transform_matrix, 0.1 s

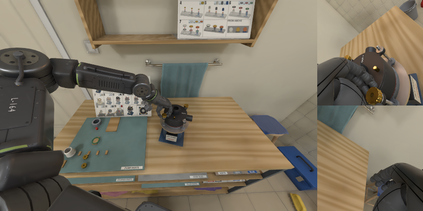R 418 -385 382, 0 0 -100, 100 0 0, 81, tips 13 -10 103, 18 89 104, 3 90 105, -11 90 102, -24 88 86. L 484 111 226, -1 2 -100, -58 82 3, 22, tips 14 -22 103, 20 -57 105, 4 -56 104, -8 -36 47, -18 -35 42. Base. Head 18 42. Camera 132 24 615, 71 23 -67, 31 -95 0
right matrix: -0.001 1.000 -0.003 0.418 1.000 0.001 0.002 -0.385 0.002 -0.003 -1.000 0.382; gripper: 0.081; thumb: 0.013 -0.010 0.103; index: 0.018 0.089 0.104; middle: 0.003 0.090 0.105; ring: -0.011 0.090 0.102; little: -0.024 0.088 0.086
left matrix: -0.818 -0.575 -0.012 0.484 -0.575 0.818 0.025 0.111 -0.005 0.027 -1.000 0.226; gripper: 0.022; thumb: 0.014 -0.022 0.103; index: 0.020 -0.057 0.105; middle: 0.004 -0.056 0.104; ring: -0.008 -0.036 0.047; little: -0.018 -0.035 0.042
base: 0.000 0.000 0.000
head: 0.313 0.731

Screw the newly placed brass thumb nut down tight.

right matrix: -0.001 1.000 -0.001 0.419 1.000 0.001 0.001 -0.385 0.001 -0.001 -1.000 0.383
left matrix: -0.354 -0.935 -0.006 0.483 -0.935 0.353 0.008 0.109 -0.005 0.008 -1.000 0.227; gripper: 0.021; thumb: 0.013 -0.022 0.104; index: 0.019 -0.055 0.105; little: -0.018 -0.034 0.043
